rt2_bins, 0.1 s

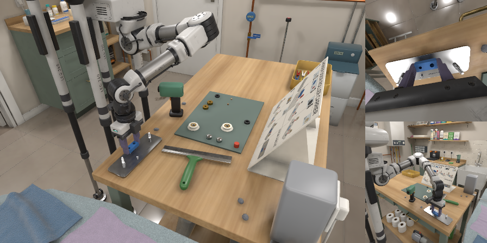R 454 -353 34, 0 0 -100, 2 100 0, 51. Base. Camera 964 -861 628, -41 70 -58, 88 48 -3

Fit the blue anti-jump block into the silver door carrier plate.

0 128 128 126 128 128 128 160 128 128 128
